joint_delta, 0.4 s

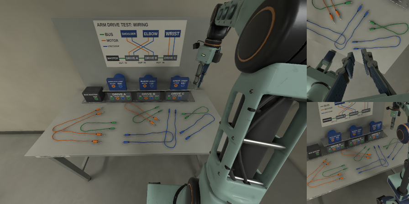R joints 12 17 2 79 3 89 -55, 493 -67 351, -7 8 -99, 70 -71 -10, 22. Torso joints 322. Base. Camera 3 139 664, 74 3 -67, 4 -100 0

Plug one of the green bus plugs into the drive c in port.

R575609564512501418062500
